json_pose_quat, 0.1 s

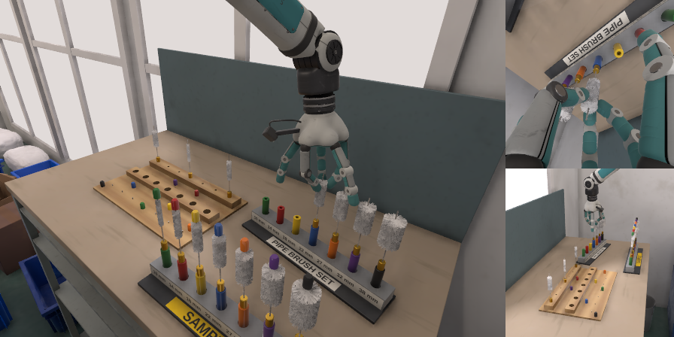R 719 -107 201, 3 -19 -98, 99 12 1, 15, tips 0 -15 145, 89 -29 145, 9 13 146, -9 13 146, -90 -29 145. Base. Camera 288 -454 517, 52 71 -47, 81 -58 2
{"arm": {"position": [0.719, -0.107, 0.201], "rotation": [0.074, 0.662, 0.743, -0.059], "gripper": 0.015, "thumb": [0.000, -0.015, 0.145], "index": [0.089, -0.029, 0.145], "middle": [0.009, 0.013, 0.146], "ring": [-0.009, 0.013, 0.146], "little": [-0.090, -0.029, 0.145]}, "base": [0.000, 0.000, 0.000]}

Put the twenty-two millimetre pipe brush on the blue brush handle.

{"arm": {"position": [0.719, -0.107, 0.195], "rotation": [0.075, 0.662, 0.743, -0.059], "gripper": 0.000, "thumb": [0.000, 0.003, 0.134], "middle": [-0.001, -0.001, 0.136], "ring": [0.001, -0.002, 0.136], "little": [-0.089, -0.029, 0.145]}}
